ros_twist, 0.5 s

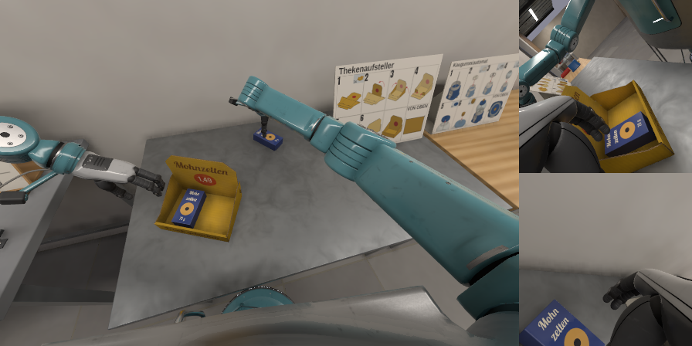R 691 -121 81, 8 -6 -99, 71 -70 10, 84, tips 15 -2 124, 21 96 125, 4 96 125. L 423 261 114, 2 -13 -99, 1 99 -13, 65, tips 15 -7 125, 21 -87 126, 4 -87 126. Base. Camera 164 -9 499, 60 -7 -80, -12 -99 0

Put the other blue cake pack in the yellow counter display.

right_twist: {linear: {x: 0.011, y: 0.021, z: -0.035}, angular: {x: -0.01, y: 0.02, z: 0.00}}
right_gripper: {position: 0.084}
right_thumb: {thumb_x: 0.000, thumb_y: 0.000, thumb_z: 0.000}
right_index: {index_x: 0.000, index_y: 0.000, index_z: 0.000}
right_middle: {middle_x: 0.000, middle_y: 0.000, middle_z: 0.000}
left_twist: {linear: {x: -0.010, y: 0.146, z: 0.017}, angular: {x: -0.02, y: -0.01, z: 0.24}}
left_gripper: {position: 0.065}
left_thumb: {thumb_x: 0.000, thumb_y: 0.000, thumb_z: 0.000}
left_index: {index_x: 0.000, index_y: 0.000, index_z: 0.000}
left_middle: {middle_x: 0.000, middle_y: 0.000, middle_z: 0.000}
cmd_vel: {linear: {x: 0.000, y: 0.000}, angular: {z: 0.000}}
